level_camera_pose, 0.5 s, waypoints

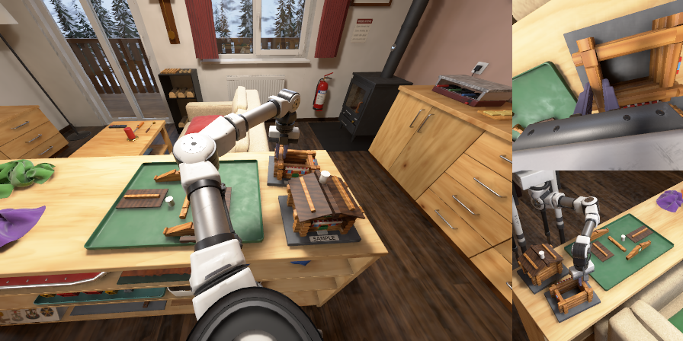R 105 433 581, -1 100 0, 99 1 -11, 19. Base. Camera 529, 0 67 74, 100 0 0
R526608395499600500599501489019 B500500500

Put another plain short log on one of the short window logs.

R526609395499600500599501489033
